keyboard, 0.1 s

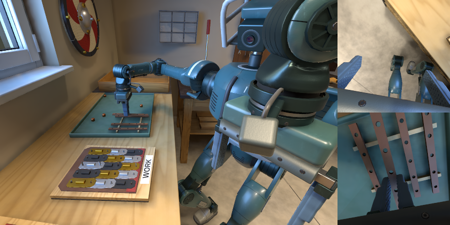R -204 390 743, 1 100 0, -1 0 -100, 13. L 125 205 168, 0 100 0, -58 0 82, 110. Base. Camera 455, 1 46 89, 100 -2 0

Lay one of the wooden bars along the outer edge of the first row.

R> d4 r6 s12 e4 x13
